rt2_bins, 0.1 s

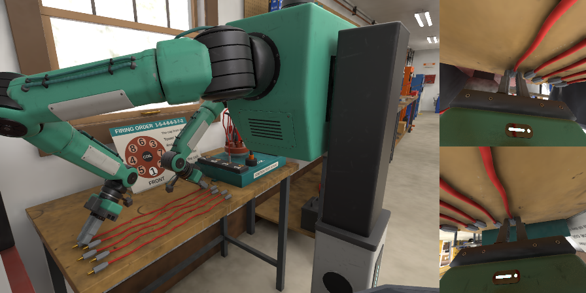R 472 -51 18, 1 -71 -70, 100 1 0, 14. L 469 428 19, -10 71 -70, -99 -14 -1, 15. Base. Camera -236 604 446, 66 -71 -26, -74 -67 -3

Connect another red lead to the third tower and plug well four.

0 128 128 130 128 128 128 254 128 128 130 128 128 128 255 128 128 128
